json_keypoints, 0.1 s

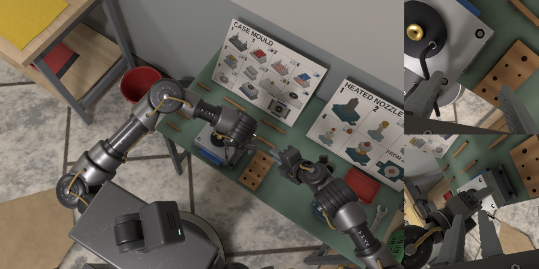R 483 -193 298, 30 64 -71, -30 -64 -71, 18. L 493 -66 147, 0 0 -100, 32 -95 0, 72. Base. Camera 82 -179 1347, 30 20 -93, 51 -86 -2
{"right": {"points": [447.6, -270.2, 382.3, 488.7, -180.9, 310.9, 477.6, -205.1, 284.2]}, "left": {"points": [492.6, -66.2, 266.9, 507.7, -109.9, 147.0, 478.0, -22.8, 146.8]}, "base": [0.0, 0.0, 0.000]}

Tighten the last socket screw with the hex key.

{"right": {"points": [447.8, -269.6, 382.4, 488.9, -180.3, 311.0, 477.7, -204.6, 284.3]}, "left": {"points": [485.5, -27.4, 266.2, 502.5, -70.2, 146.2, 469.0, 15.5, 146.2]}}
